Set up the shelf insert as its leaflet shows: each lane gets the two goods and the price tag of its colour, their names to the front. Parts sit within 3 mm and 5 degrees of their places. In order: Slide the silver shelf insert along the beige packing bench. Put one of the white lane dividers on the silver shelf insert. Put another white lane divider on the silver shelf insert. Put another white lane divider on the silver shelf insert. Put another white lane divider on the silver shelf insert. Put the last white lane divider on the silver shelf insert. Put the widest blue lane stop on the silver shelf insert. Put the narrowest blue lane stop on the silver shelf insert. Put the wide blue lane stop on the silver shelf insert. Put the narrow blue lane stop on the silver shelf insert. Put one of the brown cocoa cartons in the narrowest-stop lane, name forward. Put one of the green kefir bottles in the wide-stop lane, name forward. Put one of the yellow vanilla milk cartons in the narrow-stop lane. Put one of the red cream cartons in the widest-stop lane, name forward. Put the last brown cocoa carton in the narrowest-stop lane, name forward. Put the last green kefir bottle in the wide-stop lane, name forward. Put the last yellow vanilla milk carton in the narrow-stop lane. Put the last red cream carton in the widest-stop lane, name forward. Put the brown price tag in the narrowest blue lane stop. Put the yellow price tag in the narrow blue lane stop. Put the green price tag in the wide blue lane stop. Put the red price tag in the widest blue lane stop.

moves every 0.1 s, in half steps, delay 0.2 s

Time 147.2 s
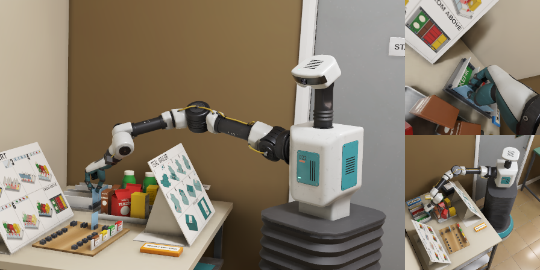C508 R404635770498598521402494519000t514540623i524553624m507554625r490543556l478542551e501560775

R506508498
R506500498t502518493
hold
hold
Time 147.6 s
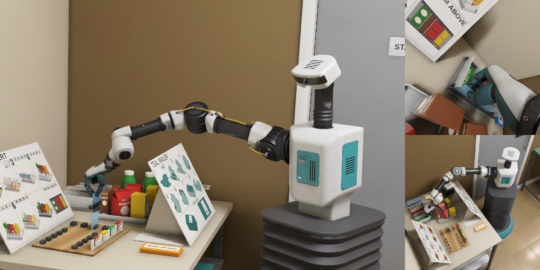C508 R404639770498598521402494519000t514540623i524553624m507554625r490543556l478542551e500560774

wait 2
Rt501509497i499495498m499495497
Rt501500500i500500501m500499500
Rt500498500i500502500m500502500
Rt500496500i500504500m500504500
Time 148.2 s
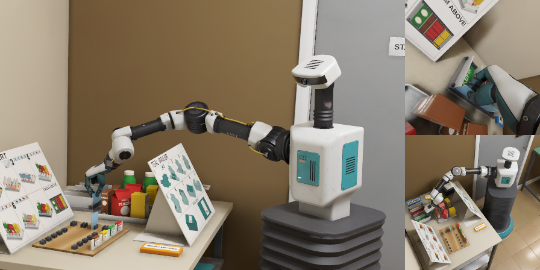C508 R404639770498598521402494519000t515539624i524554625m507554625r490543556l478542551e500560774

Rt500496500i500505500m500505500
Rm500505500
Ri500503500r500499504l500499501
Rt500499500m500502500l501498505
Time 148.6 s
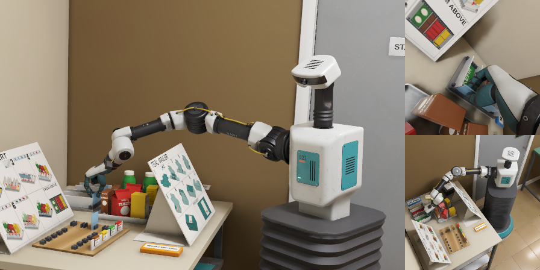C508 R404639770498598521402494519008t515535624i524558625m507559625r490543556l478542551e500561774

R506482498t500499500i500502500r500498507l500498504
R507460496l501499506
R507446477498502501500t500499500r500499505
R504448447497504499500r500500502l501499504
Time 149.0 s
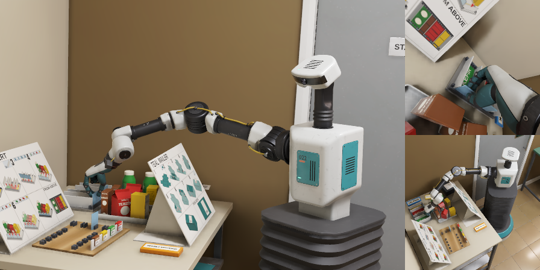C508 R404637770498598521402494519012t515534624i524561625m507561625r490541562l478540555e501560775

R504458421496504498500r500500502l500500502
R505468404496504498500l500500501
R509478402496504500500
R513484402496502500500
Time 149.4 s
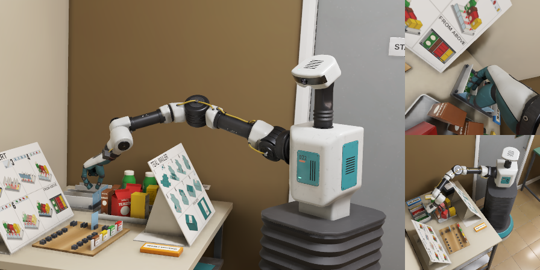C508 R404627755499598519403495522013t515533624i524561625m507561625r490540566l479539560e499551767

R520490404494502499500
R524494404494504499500
R527498405496504498500
R530500405496502498500
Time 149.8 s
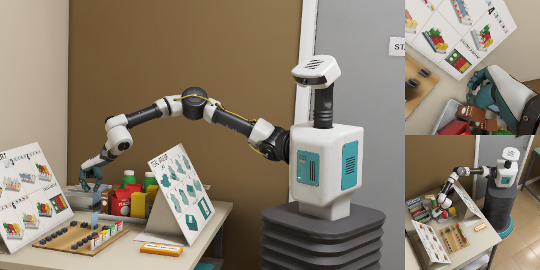C508 R407626737500599516403496524013t515533624i524561625m507561625r490540566l479539560e497546757

R531502407494502499500
R529504412494504499500
R527510423494504499500
R523516436
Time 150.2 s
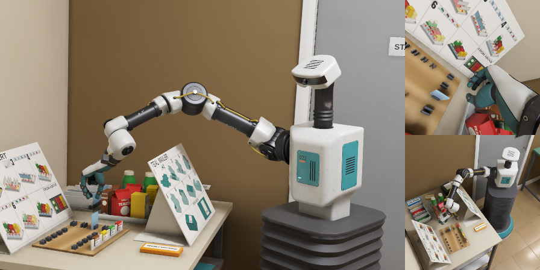C508 R413627717501599513403498526013t515533624i524561625m507561625r490540566l479539560e496540743

R516514459496502498500
R510506482
hold
hold
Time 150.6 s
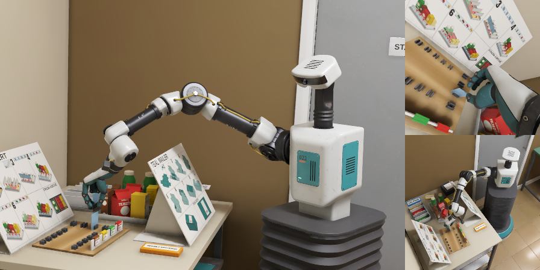C508 R417630705503599511404500528013t515533624i524561625m507561625r490540566l479539560e495539732

R503494501
R502506499
R500524500
R501536502
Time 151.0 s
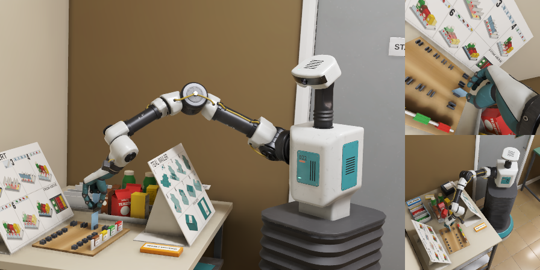C508 R417630705503599510404500528013t515533624i524561625m507561625r490540566l479539560e495539732

R503534501
R503520501
R503506501
hold
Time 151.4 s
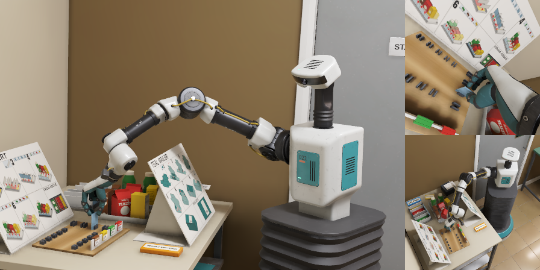C508 R416638705503599510404500528013t515533624i524561625m507561625r490540566l479539560e494543730

R504496500
hold
Rt500503500i500496500m500495500
hold
Ri500496500m500495500
Rt500503500i499496500m500495500
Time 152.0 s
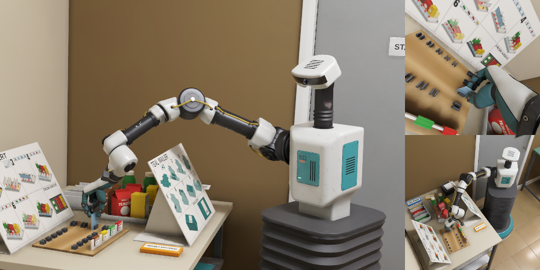C508 R416639705503599510404500528012t515533624i524560625m507560625r490540566l479539560e493544729

Ri500496500m500495500
Rt500503501i500496500m500495500
Rt500498500i500495500m499499499
Rt501507498i499498499m499497498r500500499l500500499
